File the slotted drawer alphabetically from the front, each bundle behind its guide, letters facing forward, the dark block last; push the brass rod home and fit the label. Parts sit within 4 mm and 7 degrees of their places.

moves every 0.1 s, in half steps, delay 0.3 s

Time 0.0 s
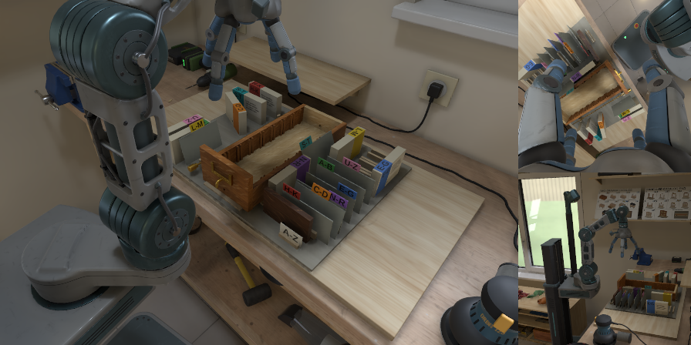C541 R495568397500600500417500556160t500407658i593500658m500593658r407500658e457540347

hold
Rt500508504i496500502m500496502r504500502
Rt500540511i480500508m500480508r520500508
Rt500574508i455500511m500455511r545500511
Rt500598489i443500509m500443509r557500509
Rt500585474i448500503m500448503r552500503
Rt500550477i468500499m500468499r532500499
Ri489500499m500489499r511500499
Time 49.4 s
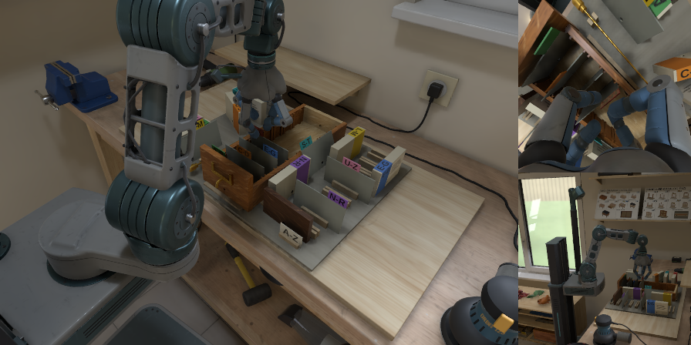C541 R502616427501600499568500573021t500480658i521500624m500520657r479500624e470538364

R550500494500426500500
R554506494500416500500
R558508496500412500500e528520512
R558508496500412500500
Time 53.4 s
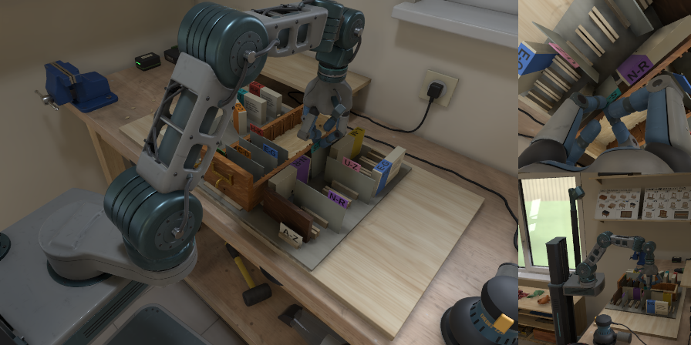C541 R537621419500600500427500569000t500491657i521500624m500509657r479500624e487546369

Rt500507497m500493495
R500496500
R497472499502500496500
R495444496505500493500
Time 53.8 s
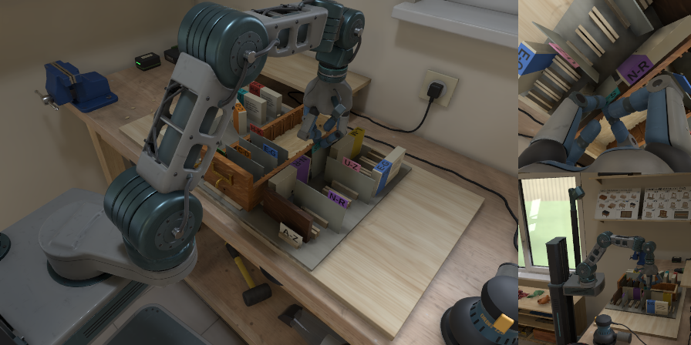C541 R537621419500600500427500569000t500490657i521500624m500507657r479500624e487546369

R490414492508500490500e471480466
R489398490511500491500
R488412495511508491500
R487442505510520494500
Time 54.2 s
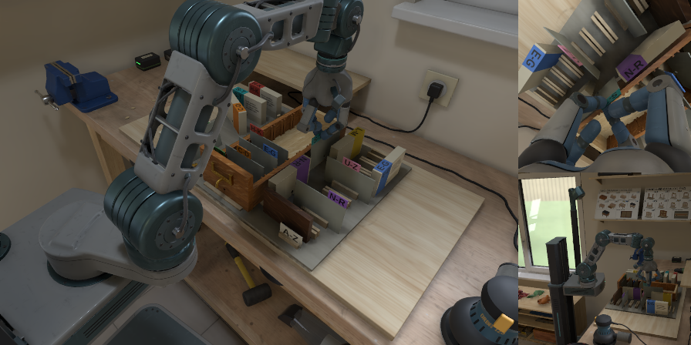C541 R536610418504600503427501569000t500492657i521500624m500508657r479500624e483543365

R480474525511542498500
R477494539512566505500
R472504551515582510500
R472510556517590513500
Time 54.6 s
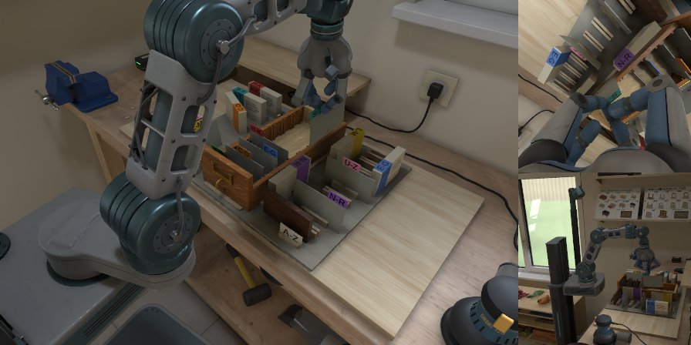C541 R533596420510599511440498580000t500492657i521500624m500508657r479500624e478540361

R472514558516594516500e505510520
R474518562514596520500
R480518565509594523500
R484514567505588525500
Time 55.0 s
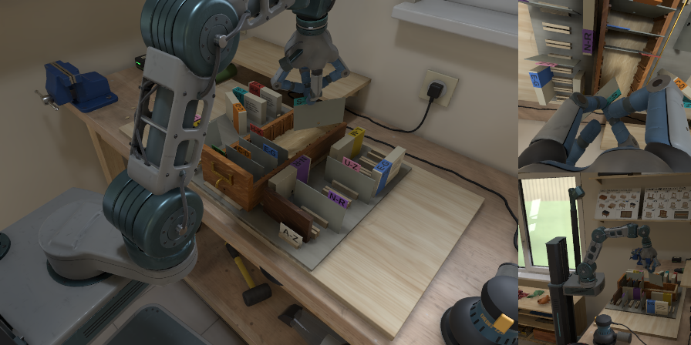C541 R527598431510598515500485599000t500492657i521500624m500508657r479500624e478541365

R489514557500570521500
R493512539495550515500
R498506520496526509500
R500504507
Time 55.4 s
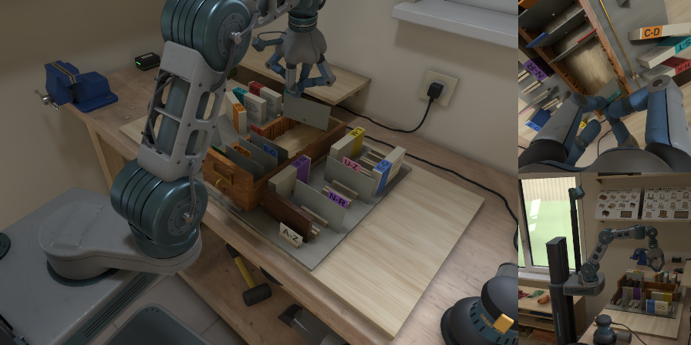C541 R524601445503599514560487579000t500492657i521500624m500508657r479500624e482543376

hold
R499500498502500499500
hold
hold
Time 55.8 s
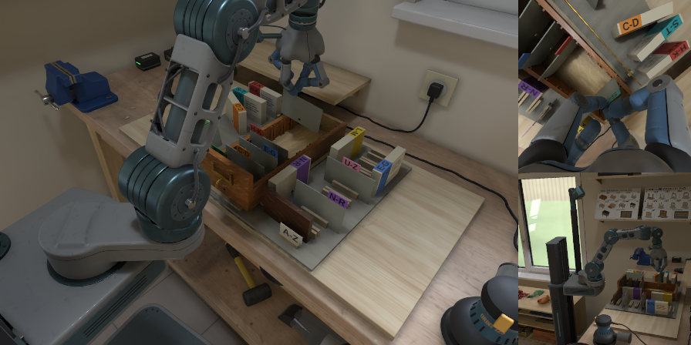C541 R523602447501599512569491572000t500492657i521500624m500508657r479500624e484544381

R503504498500502500500
R507508496
R507514496
R507518496
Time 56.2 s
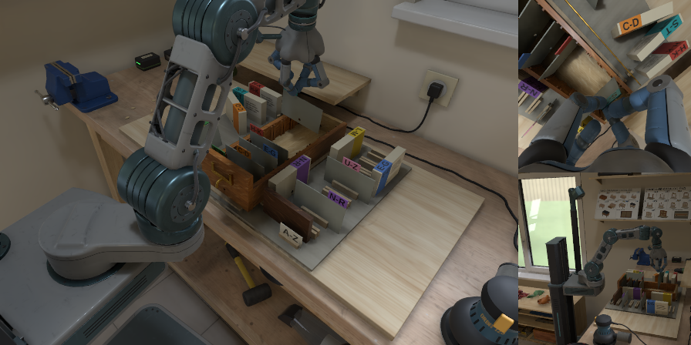C541 R523603447501599513569490571000t500492657i521500624m500508657r479500624e483544380

R504520495
R504520495
R502524503496500500500
R501528513491500501500
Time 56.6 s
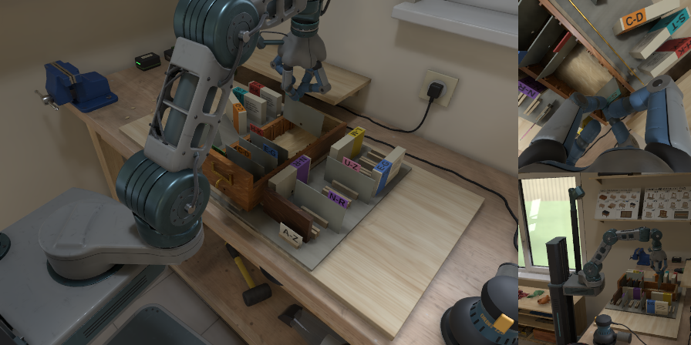C541 R525607447501599512570490571000t500492657i521500624m500508657r479500624e484544379

R498530517491500501500
R498528513491500501500
R497528506491500501500e504520523
R497528506490498499500
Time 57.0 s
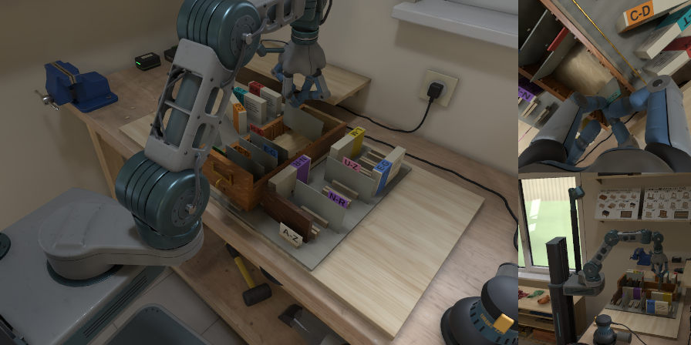C541 R525612448500600508570494571000t500492657i521500624m500508657r479500624e485547383

R496522505493500500500
R495512503496500500500
R498506501497500499500
hold
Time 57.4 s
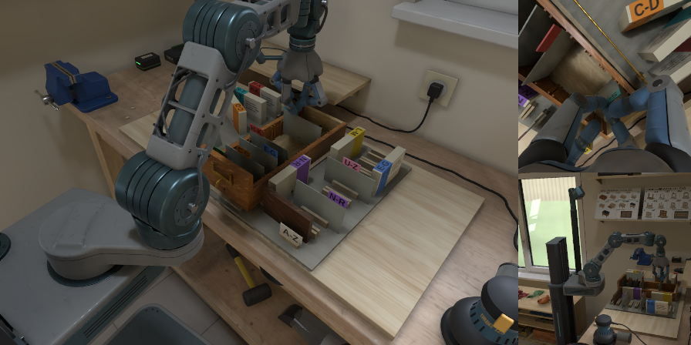C541 R524618449500600501570499572000t500492657i521500624m500508657r479500624e485550388

hold
hold
Rt500491499m500507500
hold
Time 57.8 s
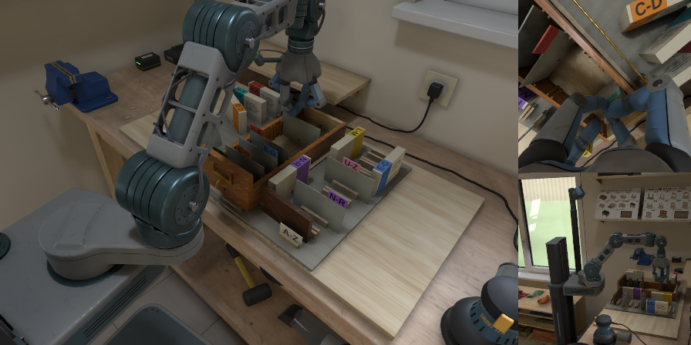C541 R524619450500600500570500572000t500492657i521500624m500508656r479500624e485550389

Rt500491499
Rt500490501m500506500
Rt500495502m500507501
Rt500498502m500505501
hold
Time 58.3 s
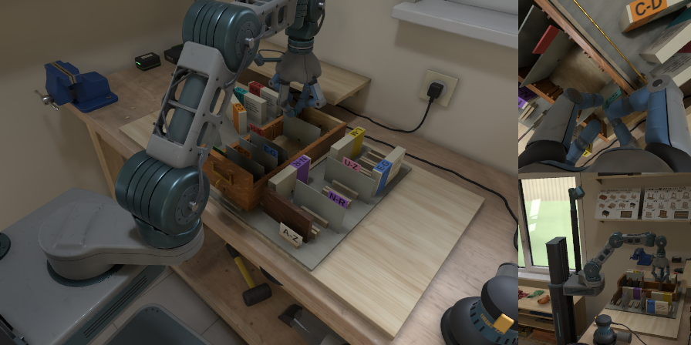C541 R524619450500600500570500572013t500483656i521500624m500514656r479500624e485550389

Rt500502500
hold
hold
R500480500503500498500
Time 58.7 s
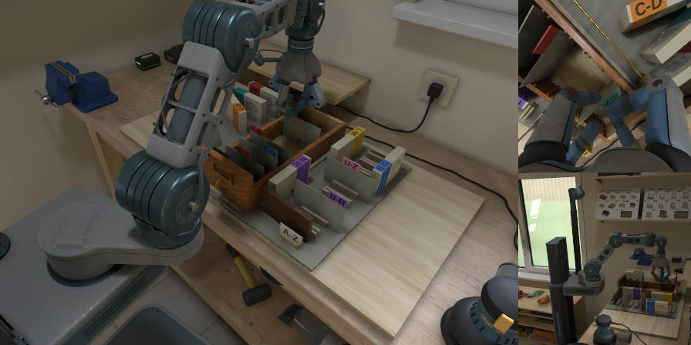C541 R524619450500600500570500572021t500480658i521500624m500520657r479500624e485550389

R500462500507500496500
R499470498507500496500
R499488498
hold
hold
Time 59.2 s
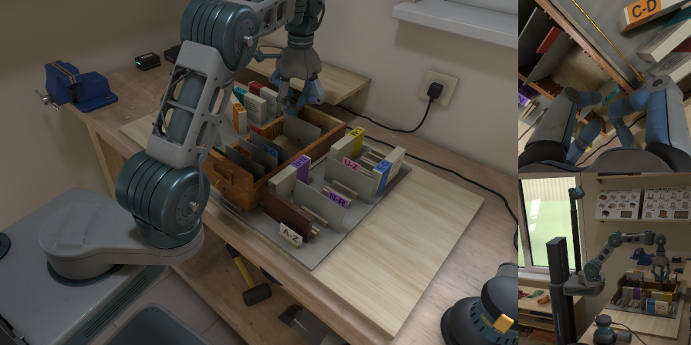C541 R524614450502600504569496572020t500480657i521500624m500520657r479500624e483548386

hold
R492500502500494500500
R472496507500482500500
R442492511497464499500e471480498
